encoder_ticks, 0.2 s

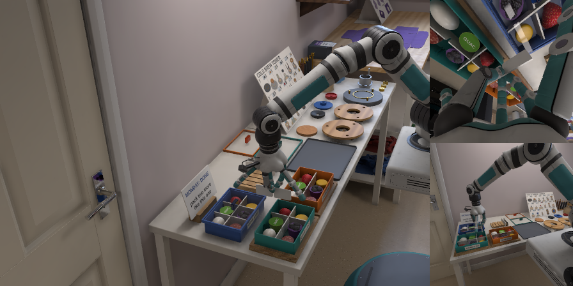R joints -44 34 87 -2 64 136, 480 396 115, -4 -8 -100, -1 -100 8, 1, tips 0 -4 145, 112 -37 129, 6 10 145, -5 10 145, -113 -37 129. Torso joints 584. Base. Camera -2 1631 988, 43 -77 -47, -89 -46 -6
1547,2436,3037,2027,2774,3590,1,0,-4,145,112,-37,129,6,10,145,-5,10,145,-113,-37,129,584,0,0,2048

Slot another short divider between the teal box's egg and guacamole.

1488,2467,2986,2039,2807,3643,0,0,10,134,112,-37,129,-1,-1,138,1,-1,138,-112,-37,130,584,0,0,2048
